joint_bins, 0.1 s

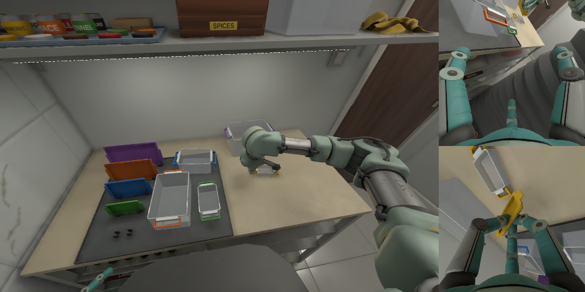R joints 73 42 -84 112 87 -109 -5, 536 -220 113, 38 -14 -91, -29 92 -27, 0, tips 0 -10 146, 6 4 146, -5 4 146. L joints -58 26 31 138 -90 67 -118, 182 219 112, 52 -79 -32, -9 -43 90, 142, tips 0 82 147, 71 -41 147, -71 -41 147. Torso joints 455. Base. Camera 106 -14 638, 73 -12 -67, -17 -99 0

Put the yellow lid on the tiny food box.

123 134 124 137 107 131 112 27 128 128 128 128 128 128 128 128 128 128 128 128 128 128 128 128 255 128 128 128 128 128 128 128 128 128 128 128 128 128
